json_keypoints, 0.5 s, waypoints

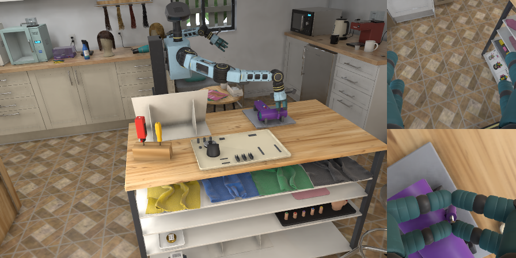R 568 -563 88, 21 -13 -97, -49 -87 1, 0, tips 19 -7 109, 19 7 108, -19 8 108, -19 -7 108. L 463 276 315, 75 -25 -61, -32 -95 0, 112, tips 19 66 131, 19 -66 131, -19 -66 131, -19 66 131. Base. Camera -185 -1964 793, 14 88 -46, 98 -18 -6
{"right": {"points": [543.0, -548.0, 204.1, 573.0, -554.3, 87.7, 563.2, -571.7, 87.8], "thumb": [18.6, -6.6, 108.7], "index": [18.6, 6.9, 108.3], "middle": [-18.6, 7.6, 108.4], "ring": [-18.6, -7.3, 108.4]}, "left": {"points": [372.9, 306.4, 388.1, 442.5, 213.8, 315.3, 484.1, 338.7, 315.2], "thumb": [18.6, 66.0, 131.1], "index": [18.6, -66.1, 131.0], "middle": [-18.6, -66.1, 131.0], "ring": [-18.6, 66.1, 131.0]}, "base": [0.0, 0.0, 0.000]}

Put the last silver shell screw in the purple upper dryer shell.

{"right": {"points": [542.9, -547.6, 196.0, 572.9, -554.0, 79.6, 563.2, -571.4, 79.7], "thumb": [18.6, -5.7, 108.2], "index": [18.6, 5.9, 107.7], "middle": [-18.6, 6.6, 107.5], "ring": [-18.6, -6.1, 107.4]}, "left": {"points": [372.9, 306.4, 388.0, 442.6, 213.7, 315.3, 484.2, 338.7, 315.2], "thumb": [18.6, 66.1, 131.0], "ring": [-18.6, 66.2, 131.0]}, "base": [0.1, 0.0, 0.000]}
